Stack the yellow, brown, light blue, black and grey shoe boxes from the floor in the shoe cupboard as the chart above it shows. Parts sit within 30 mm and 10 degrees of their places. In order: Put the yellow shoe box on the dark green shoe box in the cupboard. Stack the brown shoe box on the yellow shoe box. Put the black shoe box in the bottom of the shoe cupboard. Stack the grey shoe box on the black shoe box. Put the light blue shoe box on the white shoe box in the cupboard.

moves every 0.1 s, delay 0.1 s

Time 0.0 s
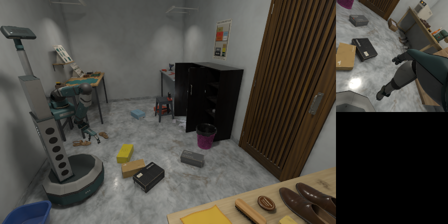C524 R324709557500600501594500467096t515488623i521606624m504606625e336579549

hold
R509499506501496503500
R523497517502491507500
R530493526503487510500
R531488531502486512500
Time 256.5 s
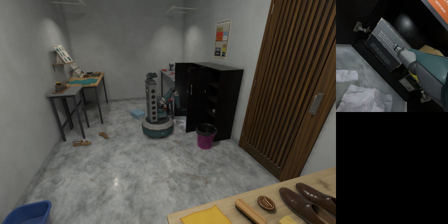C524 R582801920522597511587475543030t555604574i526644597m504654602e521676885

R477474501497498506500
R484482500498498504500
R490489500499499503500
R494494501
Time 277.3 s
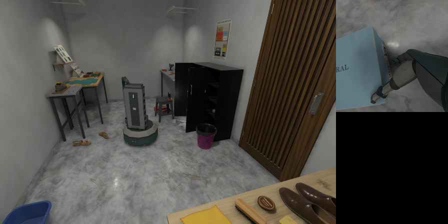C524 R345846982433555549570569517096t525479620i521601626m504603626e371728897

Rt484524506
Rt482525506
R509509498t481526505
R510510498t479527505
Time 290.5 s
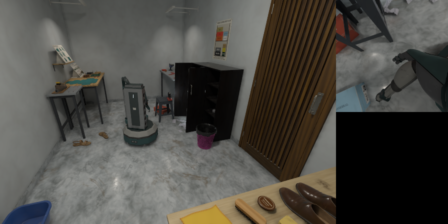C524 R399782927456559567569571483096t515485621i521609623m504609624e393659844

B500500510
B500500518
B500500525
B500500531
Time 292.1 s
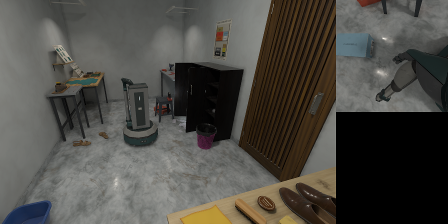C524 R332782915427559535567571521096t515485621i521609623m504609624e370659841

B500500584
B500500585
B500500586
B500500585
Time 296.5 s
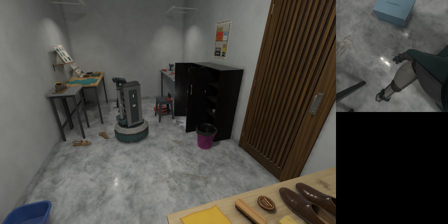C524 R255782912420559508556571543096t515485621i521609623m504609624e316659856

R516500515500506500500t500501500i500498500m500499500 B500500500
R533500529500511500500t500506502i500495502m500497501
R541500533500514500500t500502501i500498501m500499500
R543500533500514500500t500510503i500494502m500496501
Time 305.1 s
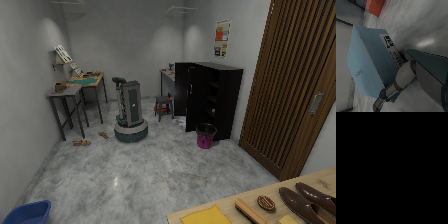C524 R320843987445496583561567544096t515469609i521630607m504629609e329740920

R509495505499505509500t497500498
R509494505498505509500t499499498
R508494504498505510500t502496497m500500501
R508494504498505510500t504497499i502496502
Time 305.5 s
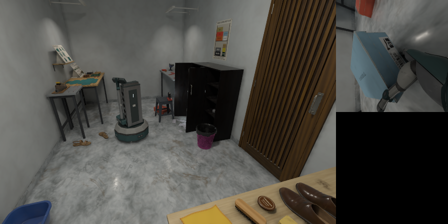C524 R322841989452491587553576537096t510470609i519631606m504629609e330738920

R508494504497506511500t504499501i502496503m500499501
R509494504496507513500t503500502i501496503
R510494503496508514500m500499500
R511494503496508514500t501501501i501497502m500498500
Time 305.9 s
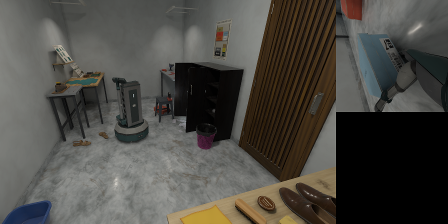C524 R325839990461487591542586530096t514468610i520628608m504628610e331735920

R511494503495508514500i501497502m500498501
R510494504496508513500t501501501
R508496503496507511500t500501501i501497502
R506497502497505508500t500502501i501496503m500499501
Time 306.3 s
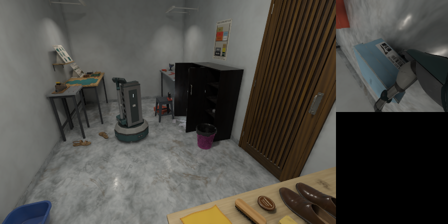C524 R329836992475486596525595520096t515469611i520627609m504626611e332730920

R505497501498503505500t500502501
R503498501499502503500t500503502i501496503m500498501
R502499501t500503502i501495503m500498501
Rt500503502m500498501
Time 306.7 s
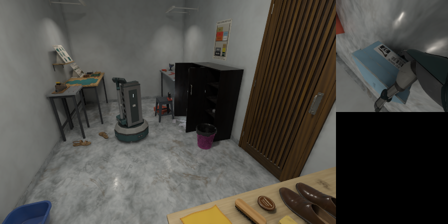C524 R331835993482487598517597516096t515472612i520625610m504625612e333728920

Rt500504502i501495503m500498501
R501499500500500500500t500504502i501495503m500498501
Rt500504502i501494503m500498501
Rt500503502i500494503
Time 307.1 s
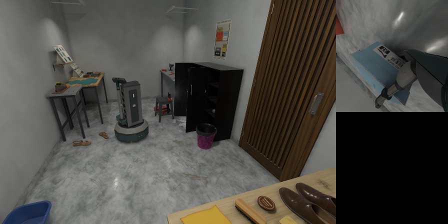C524 R332835993483487598517597516096t515477615i520623612m504622613e333727920

Rt500504503i500494503m500498501
Rt500504502i500494503
Rt500505502i500493503m500498501
Rt500506502i500492504m500496502
Rt500507503i501491505m500495503
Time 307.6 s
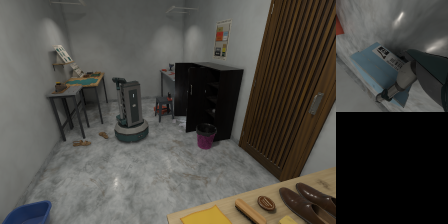C524 R332835993483487598517597516096t516484619i520618614m504620614e333727920

Rt500508503i501491505m500495503
Rt500509503i500490505m500495503
R500497501499500500500t500509502i500490504m500495502
R500491503497500501500t500509502i500488505m500495503
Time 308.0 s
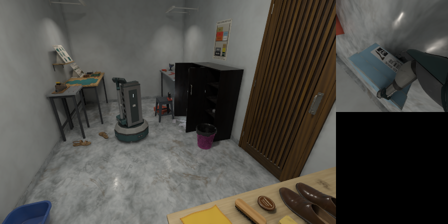C524 R332835993483488598517597515096t516491622i521614618m504613618e333727920

R499483506494500501500t498483493i500504499m500505500
R496476510491498498500t498479492i501507498
R494470514488496495500t499480491i501509497
R492466518486495495500t501495497
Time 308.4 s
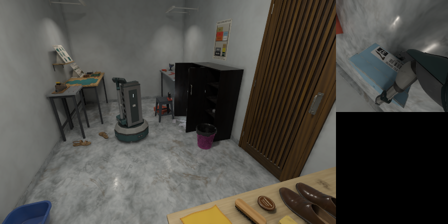C524 R331828996481498598519598505096t514476617i521619617m504618619e333718918

R490465521486495495500t501502501
R490466523485494495500t501503502i500497501
R489468525485494495500t500502501
R489469526485494495500i500496502m499498501
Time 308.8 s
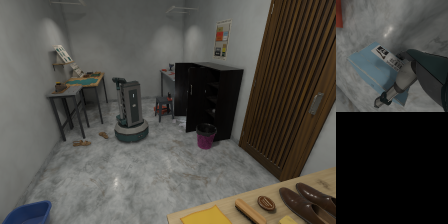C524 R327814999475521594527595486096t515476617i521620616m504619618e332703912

R489472527485494496500i500496502
R488475529484494496500
R488479528484495497500i500496501
R490483525487496497500
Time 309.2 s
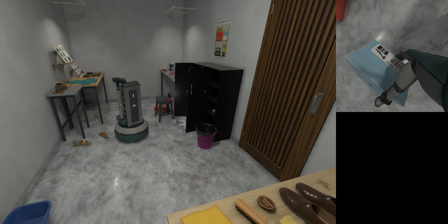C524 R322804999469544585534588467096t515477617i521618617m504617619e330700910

R492487520490496498500
R494491514493497498500i500498501m501500500
R496494509496498499500i500499501
R498497505498499500500
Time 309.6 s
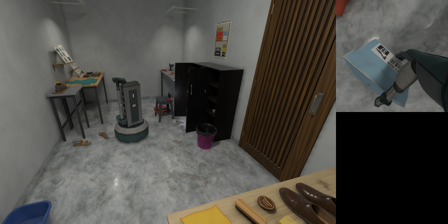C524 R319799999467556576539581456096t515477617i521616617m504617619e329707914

R499499502i500499501
R499499501500500500500
hold
hold
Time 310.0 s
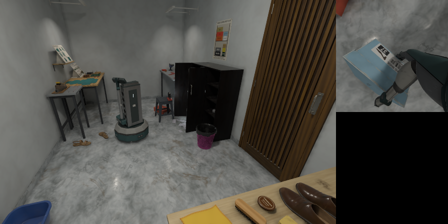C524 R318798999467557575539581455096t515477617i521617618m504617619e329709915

R496496506502499500500
R494491511504498500500
R494491513503498500500
R496494512502498500500
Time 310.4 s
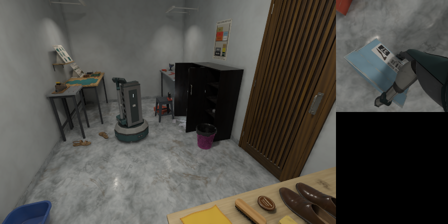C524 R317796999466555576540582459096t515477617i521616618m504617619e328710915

R499499510
R502501508
R503503507
R503502505i501499500
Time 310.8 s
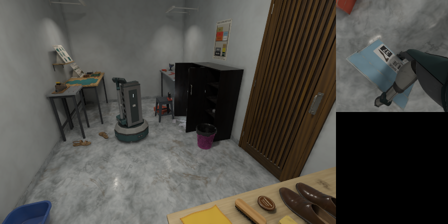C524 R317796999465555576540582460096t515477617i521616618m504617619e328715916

R502503503500500500500
R501501503i501500500
hold
hold
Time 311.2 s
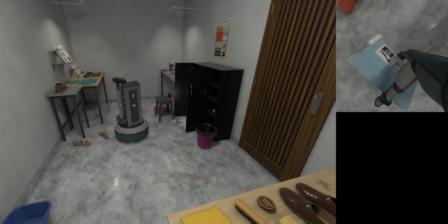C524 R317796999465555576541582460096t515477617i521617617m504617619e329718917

hold
Ri500499501
hold
Ri500498501
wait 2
R502504499497500500500
R504508497493500499500t500501501
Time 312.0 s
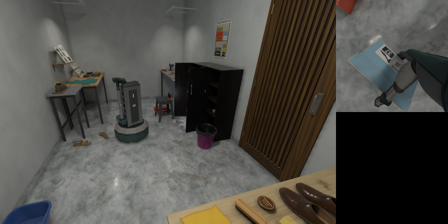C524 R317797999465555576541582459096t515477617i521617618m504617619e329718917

R504509496492500499500
R504507496493499499500t500503502m500497502
R504505496t500508503i500495502m500497501
R503502497499500500500t501517505i499488504m500494501
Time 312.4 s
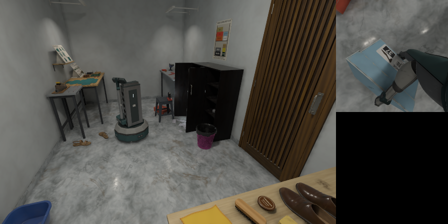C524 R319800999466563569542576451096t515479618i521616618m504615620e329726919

R502501497t501528506i499481506m500491501
Rt501534505i499478505m500488502
R501500499t501533504i500478505
R501500499t501533503i500477505m500491502
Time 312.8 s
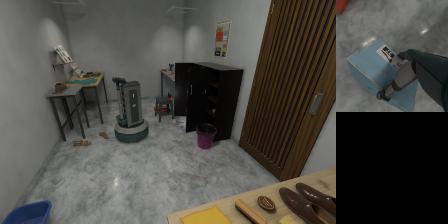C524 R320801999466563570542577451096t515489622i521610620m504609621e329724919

Ri500476505
hold
Rt500531503
hold
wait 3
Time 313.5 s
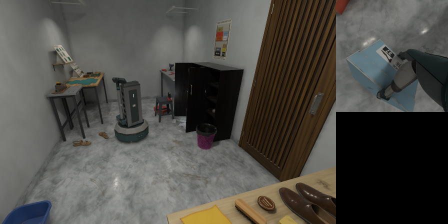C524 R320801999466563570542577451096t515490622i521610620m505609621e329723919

hold
R503502499
hold
hold
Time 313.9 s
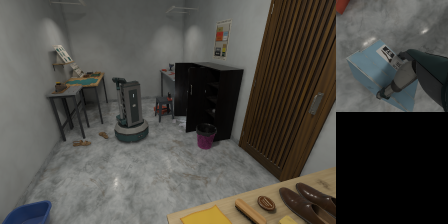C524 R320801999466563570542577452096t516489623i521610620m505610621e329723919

hold
hold
R504500498
R504498497
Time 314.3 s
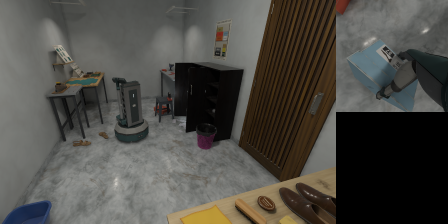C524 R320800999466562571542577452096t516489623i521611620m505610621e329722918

R504496497499500500500
R505493496
R505486495t498531502m500488502
R504479494
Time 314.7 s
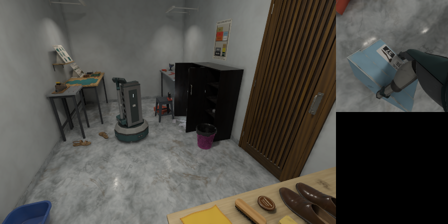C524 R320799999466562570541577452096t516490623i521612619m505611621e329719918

R501475493501499500500
R498474490t501529501i499472506m500486502
R494469483
R490465477501499500500
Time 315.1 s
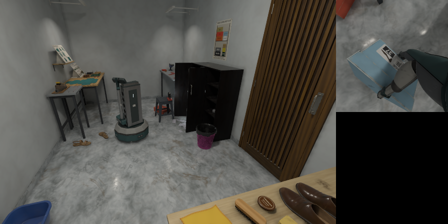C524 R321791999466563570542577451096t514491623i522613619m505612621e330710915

R488463474501498500500
R486465473501498500500
R483467472501497500500
R480469471500496500500t502527501m499485502
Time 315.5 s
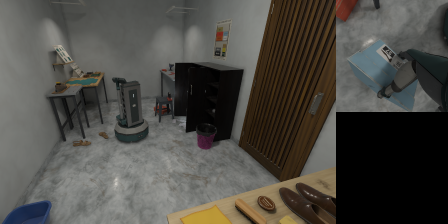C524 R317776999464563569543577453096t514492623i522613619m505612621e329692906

R476472471500496500500
R473476471500495500500
R470479470500495500500
R469481469500495500500
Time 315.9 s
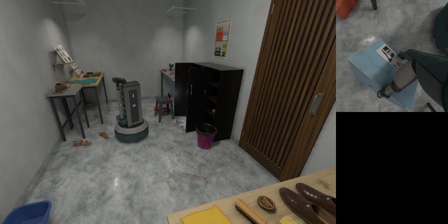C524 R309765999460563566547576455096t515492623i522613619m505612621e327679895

R469483469500494500500
R469484468500493500500t501526502i498471507m499485503
R469485467500493500500
R470485467500494500500i499470506
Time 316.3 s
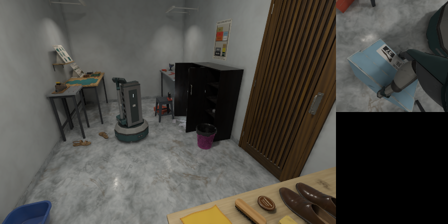C524 R296758987454564561551576458096t515491623i521613619m505612621e324671884

R471485466500494500500
R472484465500493500500
R473484464500493500500
R475484463500493500500
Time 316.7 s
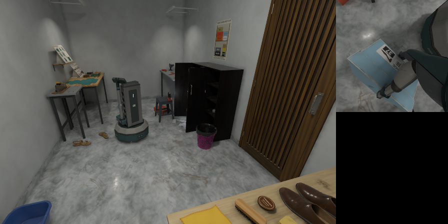C524 R285752973449565556555575463096t515490623i521612619m505611621e322665874

R476485462500493500500
R477485462500493500500
R479484461500493500500
R481483460500493500500t500526501
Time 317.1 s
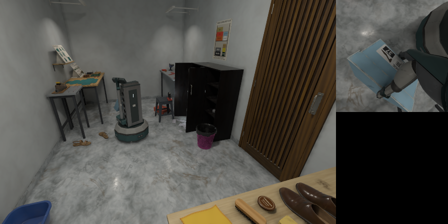C524 R276746957444566549559574468096t515490623i521612619m505611621e323660863

R482484460500493500500
R483484459500493500500
R485483458500492500500
R487483459500492500500
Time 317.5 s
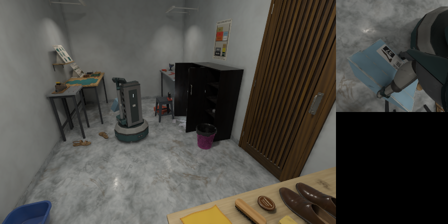C524 R270740940439567543562574473096t515491623i521612619m505612621e326656851

R489485463500494500500
R491487468500495501500
R493491476500496500500
R495493485500497501500
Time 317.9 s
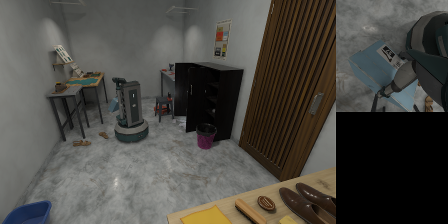C524 R266734925436568536565573479096t515491623i521612619m505612621e332654841

R496496491
R497497494t499524501m500484502
hold
hold
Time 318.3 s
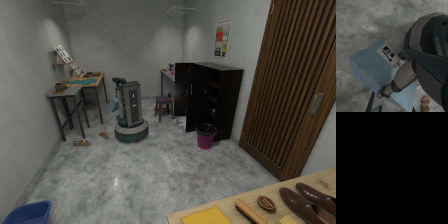C524 R265733921435568534566573480096t515491623i521612619m505612621e333654839

Ri499469506
R498498498501500502500
hold
hold
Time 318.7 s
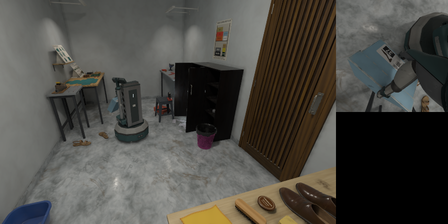C524 R265733921435568534565573481096t515491623i521612619m505612621e333654839

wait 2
R497498497
R495497497
R495497497
hold
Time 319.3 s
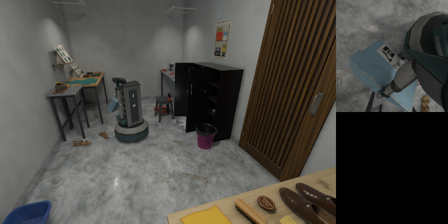C524 R264732921435567534565573481096t515491623i521612619m505612621e333654839

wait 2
R498497498
R498494498e501496499
R498491498e500491499
R498488498e501488499
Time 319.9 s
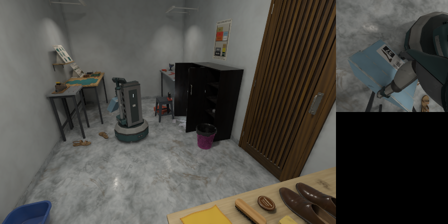C524 R264731921435567534565573481096t515491623i521612619m505612621e333652839

R498485497e501486499
R498481497e501482499
R498478498i499468507m499483503e501479499
R499475498e501478499
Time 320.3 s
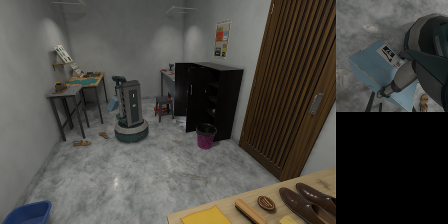C524 R264725920435567534565573481096t515491623i521612619m505612621e333647839

R499473498e502478498
R498471498e502478498
R498474498e501479498
R498477498e501479499
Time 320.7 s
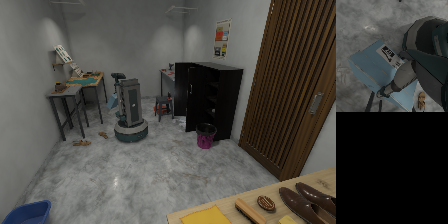C524 R264715921435568534565573480096t515491623i522612619m505611621e333638839

R498477498e501479499
R498476497e501479499
R498478497e501479499
R498478498e501479499
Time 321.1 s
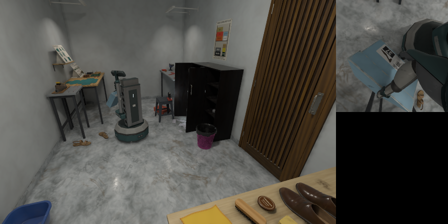C524 R264705921435567534565573481096t515491623i521612619m505611621e333629838

R498477498e501479499
R498477498e501479499
R498477498e501479499
R498478498e501479499
